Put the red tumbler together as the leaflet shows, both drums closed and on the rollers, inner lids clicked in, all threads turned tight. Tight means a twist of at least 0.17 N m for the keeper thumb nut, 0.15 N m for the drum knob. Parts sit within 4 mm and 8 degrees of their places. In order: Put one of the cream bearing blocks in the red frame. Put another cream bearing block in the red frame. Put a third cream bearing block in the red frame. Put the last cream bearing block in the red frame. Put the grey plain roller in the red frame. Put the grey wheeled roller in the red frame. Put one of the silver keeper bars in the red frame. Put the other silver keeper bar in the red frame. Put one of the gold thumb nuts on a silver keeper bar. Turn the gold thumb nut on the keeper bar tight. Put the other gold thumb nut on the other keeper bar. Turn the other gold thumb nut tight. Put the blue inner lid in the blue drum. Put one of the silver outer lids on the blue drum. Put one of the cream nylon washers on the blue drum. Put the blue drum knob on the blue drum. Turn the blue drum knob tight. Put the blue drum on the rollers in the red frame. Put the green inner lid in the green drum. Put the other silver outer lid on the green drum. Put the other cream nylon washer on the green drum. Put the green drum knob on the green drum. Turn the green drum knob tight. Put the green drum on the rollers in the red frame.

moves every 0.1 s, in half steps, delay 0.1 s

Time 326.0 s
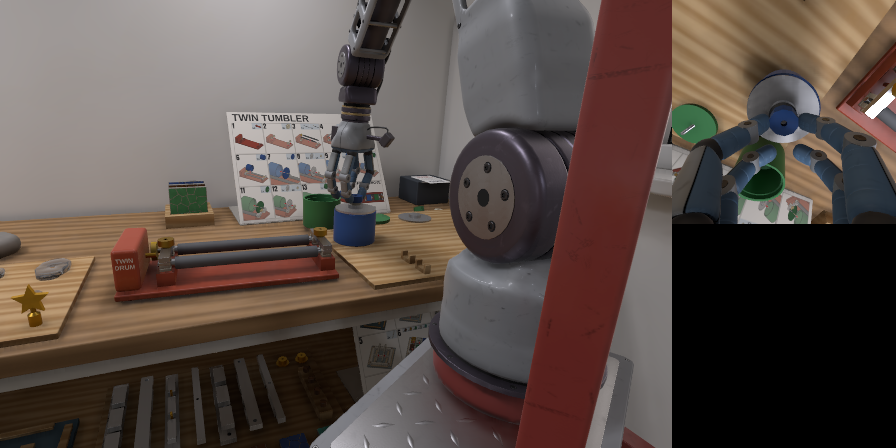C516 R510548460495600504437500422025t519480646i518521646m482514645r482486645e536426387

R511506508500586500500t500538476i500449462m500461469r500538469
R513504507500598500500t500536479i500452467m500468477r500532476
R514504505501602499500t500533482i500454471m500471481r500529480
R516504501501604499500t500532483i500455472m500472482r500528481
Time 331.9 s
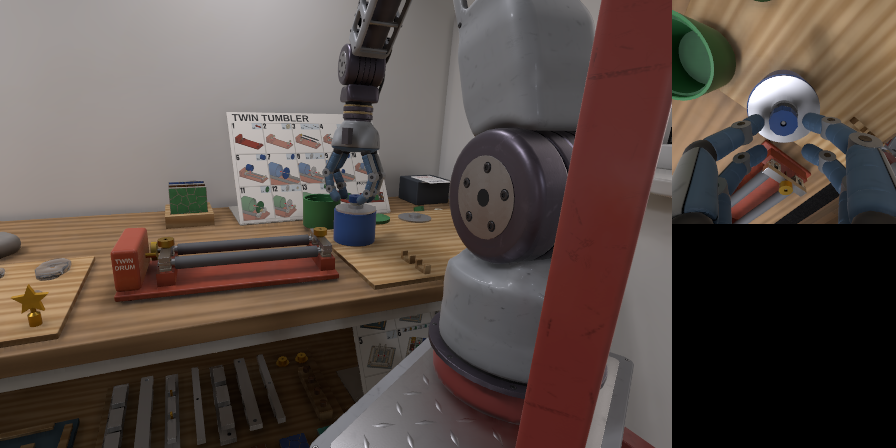C516 R512547453497600494590500457038t518473647i518527647m482527646r482473646e537426387

hold
hold
Rt500502500i500498500m500499500r500501500
Rt500506500i500494500m500495500r500505500
R499500499500502500500t500509500i500491500m500492500r500508500
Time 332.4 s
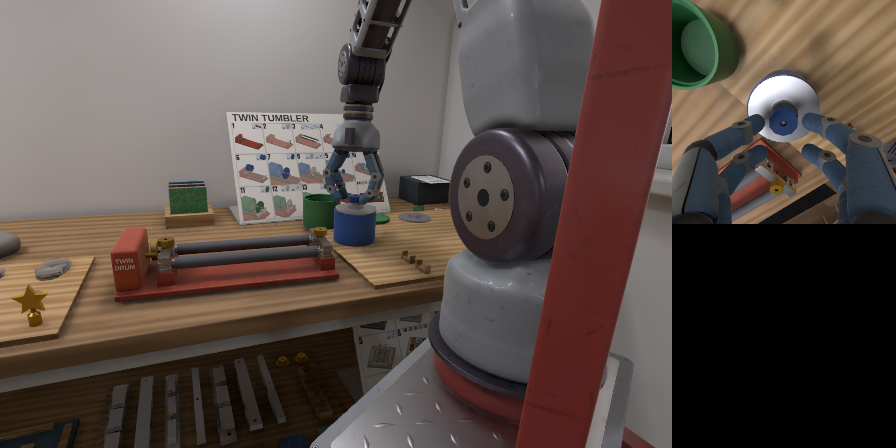C516 R512547453497600494593500462036t518474647i518526647m482526646r482474646e537426386

Rt500505500i500495500m500490500r500510500
R500502500t500501500m500495500r500505500
R500504500500502500500t500502499m500499500r500501500
R500510500t500519493i500475490m500479491r500521491
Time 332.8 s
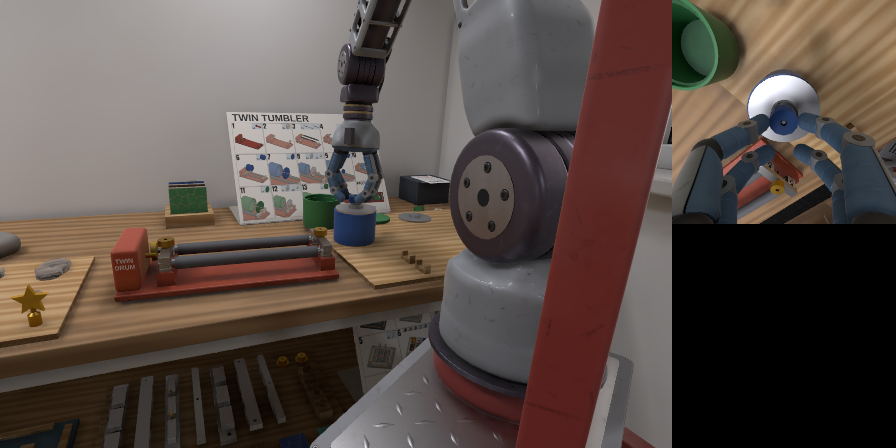C516 R512547453497600494592500461028t518478647i518522647m482518646r482482646e536426386

R500514500500504500500t500533483i500456474m500460475r500539475
R499516499500514500500t500540476i500448462m500455465r500545465
R497520500500528500500t500536479i500451467m500468476r500532476
R496520501497544500500t501534481i500453470m500471479r500529480
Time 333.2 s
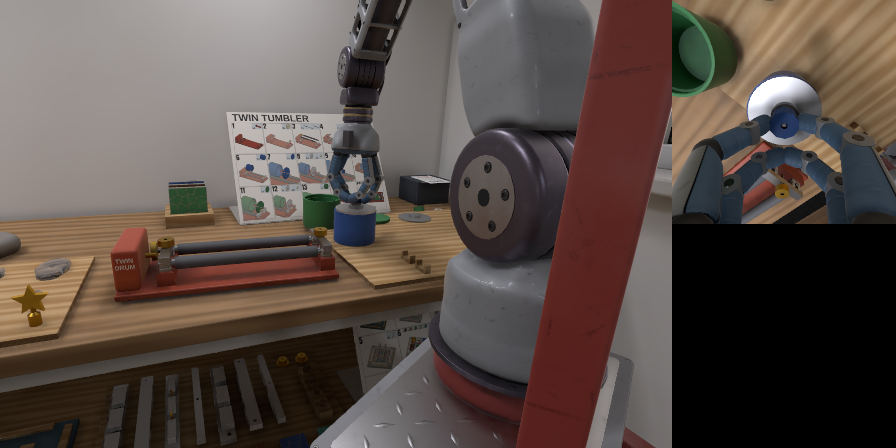C516 R512548453497600495589501454022t518482646i518520645m482504640r482495640e536426387

R492518503497558500500t500530483i500457473m500472481r500528481
R492510506500562500500t499516492i500474485m500475485r500524486
R494510506500554500500t498511496i500482492m500482492r500517493
R496510504500534500500t498505499i500490497m500490497r500509498
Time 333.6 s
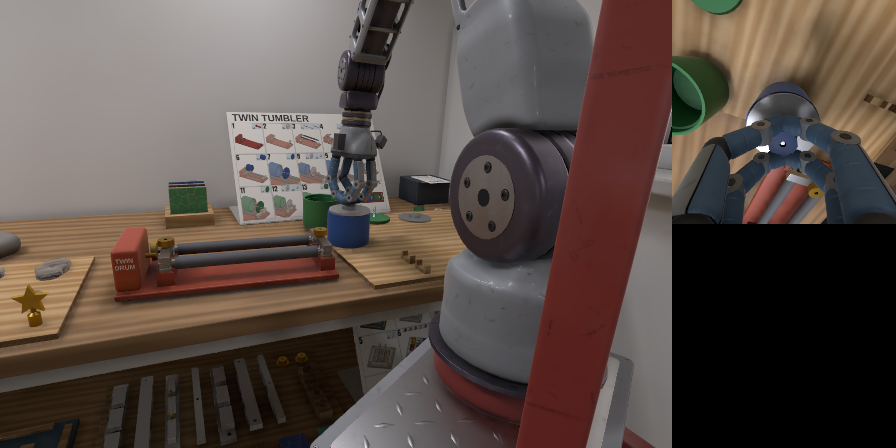C516 R511550454494600496564500423000t520495641i518502640m482503640r482498639e536427388

R497512503t498502500i500497499m500495499r500502500
Rt499499501i500501501m500499501r500498502
Rt499500501i500501502m500500502r500496503
Rt499500501i500501501m500500501r500497502
R500510500499502499500m500499500r500499500
R500506500t500500499i500500499m500499499r500500499
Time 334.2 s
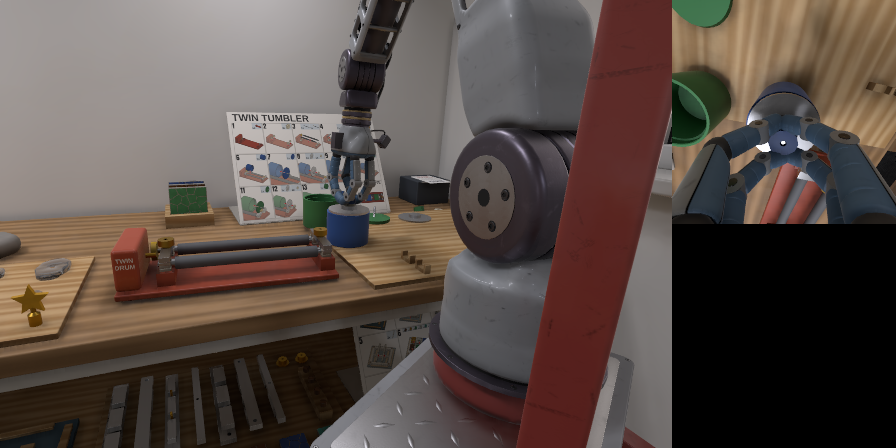C516 R510550455494600497556501417000t519493643i518504642m482506643r482498641e536427388

R500504500r500499500
R500502500t500499499i500501499m500500499
R500498500t500499500i500501500r500499500
R500496500t500497500i500503500m500504500r500496500
